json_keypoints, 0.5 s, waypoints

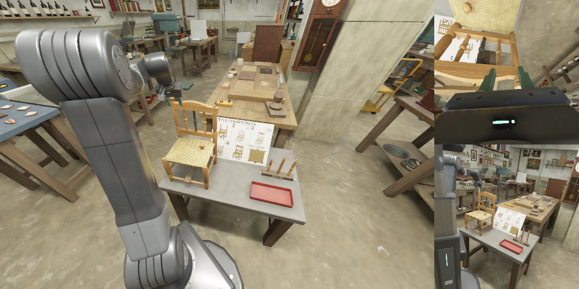R 548 -370 474, 32 -30 -90, 67 74 0, 48. Base. Head -43 42. Camera -107 -58 816, 54 -50 -67, -68 -73 0
{"arm": {"points": [509.5, -334.7, 582.0, 525.5, -395.4, 474.2, 571.0, -344.9, 473.9]}, "base": [0.0, 0.0, 0.000], "head": [-0.746, 0.734]}

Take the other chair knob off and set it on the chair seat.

{"arm": {"points": [554.1, -335.5, 634.1, 570.5, -396.2, 526.4, 615.8, -345.6, 526.2]}}
